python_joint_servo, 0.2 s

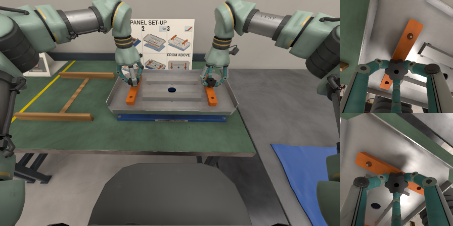R joints 107 27 -101 74 -111 112 11, 588 -178 959, 0 0 -100, -100 3 0, 34, tips 0 -25 145, 22 13 146, -21 12 146. L joints 110 24 -106 71 -105 108 -27, 593 162 960, 0 1 -100, 79 -61 0, 34, tips 0 25 145, 22 -12 145, -21 -12 145. Torso joints 261. Base. Head 0 48. Camera 108 0 1294, 66 0 -75, 0 -100 0
right.servo_j([1.876, 0.472, -1.757, 1.292, -1.940, 1.948, 0.190])
right.gripper.move(0.034)
right.move_thumb(0.000, -0.025, 0.145)
right.move_index(0.022, 0.013, 0.146)
right.move_middle(-0.021, 0.012, 0.146)
left.servo_j([1.918, 0.414, -1.849, 1.246, -1.838, 1.883, -0.475])
left.gripper.move(0.034)
left.move_thumb(0.000, 0.025, 0.145)
left.move_index(0.022, -0.012, 0.145)
left.move_middle(-0.021, -0.012, 0.145)
torso.move(0.261)
base.move(0.000, 0.000, 0.000)
head.move(0.002, 0.839)

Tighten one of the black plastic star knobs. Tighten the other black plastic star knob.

right.servo_j([1.850, 0.474, -1.700, 1.289, -2.004, 2.005, 0.866])
right.gripper.move(0.019)
right.move_thumb(0.000, -0.001, 0.133)
right.move_index(-0.006, -0.005, 0.127)
right.move_middle(0.008, -0.004, 0.126)
left.servo_j([1.946, 0.409, -1.891, 1.248, -1.790, 1.852, -1.166])
left.gripper.move(0.019)
left.move_thumb(0.000, 0.003, 0.134)
left.move_index(-0.006, 0.003, 0.127)
left.move_middle(0.006, 0.004, 0.127)
